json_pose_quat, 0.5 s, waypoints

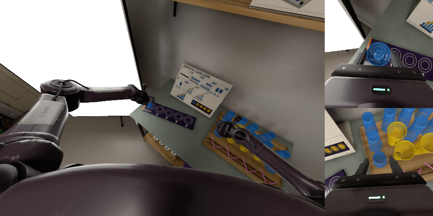R 462 -381 883, 42 -43 -80, -72 -69 -1, 60. L 651 160 891, 57 -6 -82, -10 -99 0, 68. Base. Camera 127 5 1562, 56 5 -83, 9 -100 0
{"right": {"position": [0.462, -0.381, 0.883], "rotation": [0.122, 0.872, -0.372, 0.293], "gripper": 0.060}, "left": {"position": [0.651, 0.160, 0.891], "rotation": [0.016, 0.953, -0.049, 0.299], "gripper": 0.068}, "base": [0.000, 0.000, 0.000]}

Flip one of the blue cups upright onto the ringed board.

{"left": {"position": [0.663, 0.158, 0.881]}}
